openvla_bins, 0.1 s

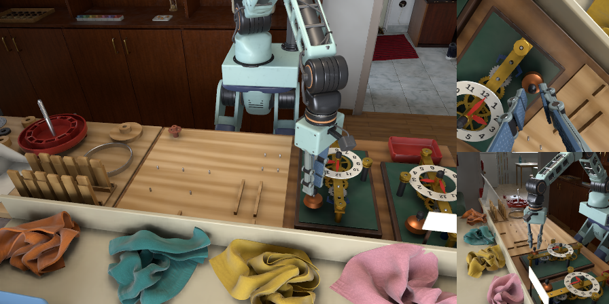R 203 73 842, 7 79 61, -72 46 -52, 25. Base. Camera 681, -6 -79 -61

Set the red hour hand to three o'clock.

128 114 120 128 129 129 48 128 128 128
